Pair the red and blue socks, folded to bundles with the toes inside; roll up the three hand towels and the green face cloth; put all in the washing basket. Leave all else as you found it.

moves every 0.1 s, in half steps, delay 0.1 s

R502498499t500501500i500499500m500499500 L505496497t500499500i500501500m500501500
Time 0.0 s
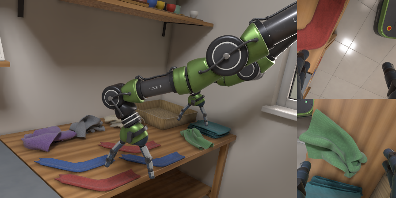C513 R574603595500600500405500533126t500425646i512574647m488574647e617520544 L498603444500600500595500467126t500575645i512426647m488426647e553504425

R499496496502504506500t500502501i500498501m500498501 L505494497501504504500t500497501i500502501m500502501
R497492492503510515500t500508503i500494502m500494502 L504490495502512511500t500492503i500506502m500506502
R496490491506514523500t500503500i500499500m500499500 L506490491503518515500t500497501i500501501m500501501
R495488489506516527500t500509503i500493502m500493502 L508486490504520517500t500491503i500507502m500507502
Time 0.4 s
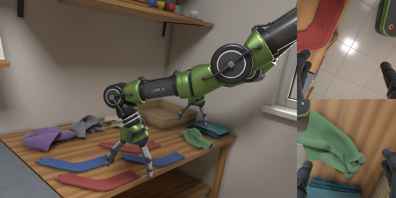C513 R573602594495600501407495536124t500430647i512570648m488570648e619521543 L498602444497600501593503464124t500570647i512429648m488429648e557509424

R495488489508516529500t500499498i500499499m500499499 L508488490504522517500t500500498i500501499m500501499
R494488487508518529500t500500498i500498499m500498499 L504488492504522517500t500500498
R491488487508518529500i500500498m500500498 L503488491502522518500t500502497i500500498m500500498
R491488484506518530500t500502499i500498499m500498499 L503488491502522518500t500498499i500502499m500502499
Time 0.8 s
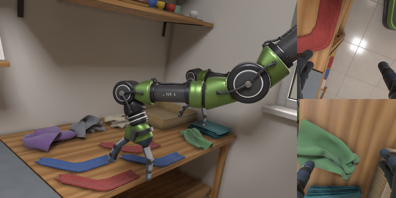C513 R571600593479598507413478544118t500432646i512567647m488567648e627527537 L499600443487599504587513452120t500568646i512432647m488432647e568519421

R490488475503518525500t500504499i500497499m500497499 L506488491500526514500t500496499i500503499m500503499
R492488464498522518500t500505500i500496500m500496500 L509488489497532509500t500495500i500504500m500504500
R490488454493526515500t500505500i500496500m500496500 L512488489495536506500t500495500i500504500m500504500
R492490445491528511500t500504501 L514488488492538503500t500496500i500505500m500505500
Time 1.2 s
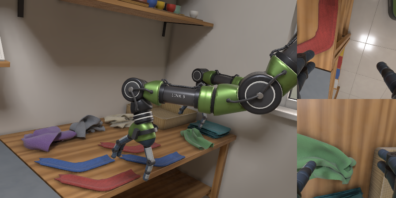C513 R569598588467594511423466554110t500436645i512563647m488563647e634531530 L499598441480598507576519438111t500564645i512436647m488436647e576524418

R489490442489528512500t500512502i500491502m500491502 L514486488492540503500t500496500i500505500m500505500
R490488439489528512500t500503500i500498500m500498500 L514486488492542503500t500499500i500501500m500501500
R490488439489528512500t500509501i500493501m500493501 L515486487492542503500t500491501i500506501m500506501
R490488439491528511500t500500499i500499499m500499499 L516486489491540504500t500496500i500504500m500504500
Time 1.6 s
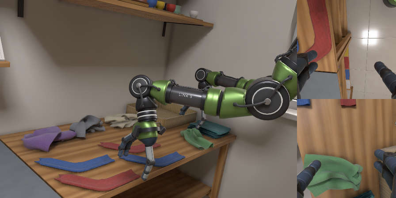C513 R567597579462592512436465568097t500444646i512558648m488558648e638534525 L501596439481598507559518421103t500560645i512440647m488440647e581527417

R491488441490528510500t500501499i500498499m500498499 L516486489491540504500t500496500i500504500m500504500
R491488441488526511500t500500499i500498499m500498499 L516486489491540504500t500499499i500503499m500503499
R491488441489526512500t500502499i500496499m500496499 L514486488492540503500t500498500i500504500m500504500
R490488439489528512500t500504500i500497500m500497500 L514488488492540503500t500496500i500502500m500502500
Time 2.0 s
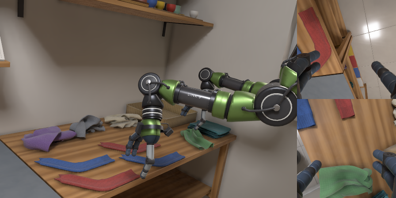C513 R565595568459590513451466580092t500446646i512555647m488555647e643536519 L504594438480598507537514408092t500555645i512445647m488445647e587530416

R490488439489528512500t500513500i500491501m500491501 L514486488492540503500t500488501i500508501m500508501
R490488439489528512500t500504500i500497500m500497500 L516486489491542504500t500497500i500503500m500503500
R490488439489528512500t500509500i500491500m500491500 L516486489491542504500t500490500i500509500m500509500
R492488435491528511500t500499500i500500499m500500499 L516488489491540504500t500501499i500502499m500502499
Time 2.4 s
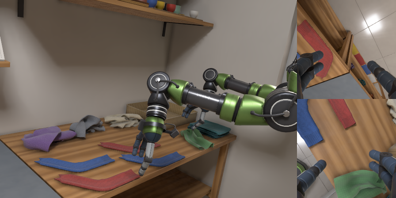C513 R563593558455588515468468589077t500454646i512548647m488548647e649537513 L506591436481598507513510401079t500547646i512451647m488451647e593532414

R496488430490526507500t500501500i500499500m500499500 L518488488491540501500t500497500i500501500m500501500
R501486420489522502500i500499500m500499500 L520486486493542500500i500501500m500501500
R502486411489520498500t500503500i500497500m500497500 L523486487493542497500t500498500i500502500m500502500
R506484403489518495500t500507499i500495500m500495500 L523486487495542496500t500494500i500506500m500506500
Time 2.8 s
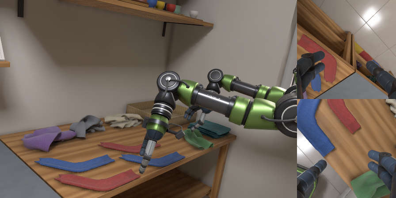C513 R562591546455588517483473595074t500455646i512546647m488546647e656538507 L509589434482598507488505401074t500544646i512454647m488454647e599534412

R507484401488518494500t500501500i500499500m500499500 L523486487495540496500t500499500i500501500m500501500
R507484401488518494500t500508499i500493500m500493500 L523486487495542496500t500492499i500506500m500506500
R507484401488518494500t500501500i500496500m500496500 L523486487495542496500t500499500i500504500m500504500
R509484399489518495500t500505500 L524486489493542497500t500495500i500504500m500504500
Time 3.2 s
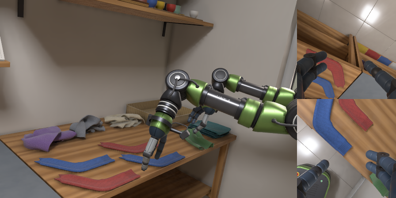C513 R562588529461591516493480598063t500461645i512541647m488541647e662538504 L513587432486599508464502407064t500539645i512458647m488458647e605536409

R509484399489518495500t500509499i500493499m500493499 L524486489493542497500t500489498i500509499m500509499
R509486399488518494500t500502500i500498500m500498500 L525486487493542497500t500498500i500502500m500502500
R507486401488518493500t500506500i500494500m500494500 L523486487495542496500t500493499i500506499m500506499
R507484401488518493500t500499501i500500501m500500501 L523486487495540496500t500502501i500501500m500501500
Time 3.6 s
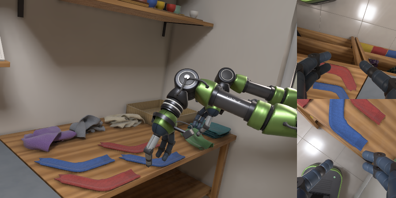C513 R564586511466593515503485599052t500467645i512536646m488536646e668537504 L517585430490599507442500419052t500533645i512464646m488464646e611537406

R510484401488518494500t500501500i500499500m500499500 L523486487495540496500t500499500
R510484401488518494500i500499500m500499500 L525486487492542496500t500500501
R510484401488518494500t500502500 L524486489492542496500t500499500i500501500m500501500
R507484401488518493500t500507499i500495499m500495499 L524486489495542496500t500493499i500505500m500505500
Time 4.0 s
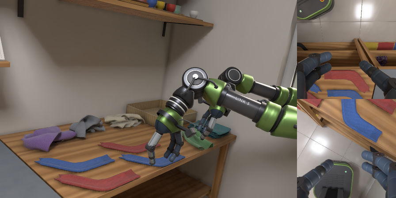C513 R565583494472595513514491599050t500468645i512535646m488535646e669537506 L521583427495600505423499436049t500532645i512465646m488465646e616537404

R507484401488518493500t500502500i500495500m500495500 L524486489495542496500t500498500
R507484401488518493500t500501500 L524486489495542496500t500498500
R507484401488518494500t500501501i500496501m500496501 L524486489495542496500t500499500i500504500m500504500
R507484401488518494500t500502500i500499500m500499500 L524486489495542496500t500498500i500501500m500501500
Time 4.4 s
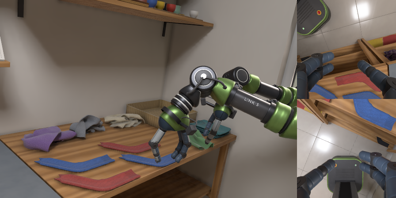C513 R566581479476597510524496597042t500471645i512530646m488530646e667537508 L524581426498600503411499455042t500529645i512470646m488470646e621538402

R507488422491514494500t500507499i500495499m500495499 L519488489495532496500t500491498i500506499m500506499
R507492454t500501500i500499500m500499500 L511492495497518499500t500499500i500501500m500501500
R505496482497504499500t500504499i500496499m500496499 Lt500493498i500506499m500506499
Rt500497501i500500501m500500501 L503498501500502500500t500504502i500500501m500500501
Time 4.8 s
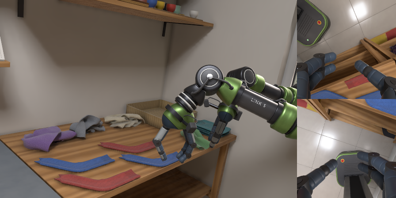C513 R567579464481598507532500595035t500475645i512527646m488527646e663537508 L527579424500600500404500474033t500524644i512473646m488473646e624538400

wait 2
Lt500502500
hold
L504498499
R503498501
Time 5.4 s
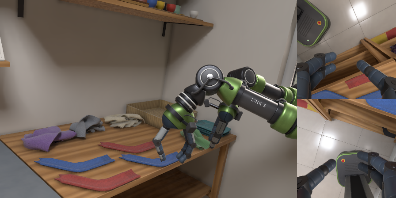C513 R567579464480598507533500595037t500473646i512527647m488527647e663537508 L527579424500600500403500474036t500527646i512474647m488474647e625538400

L504498499
hold
hold
B501501499
B505504496
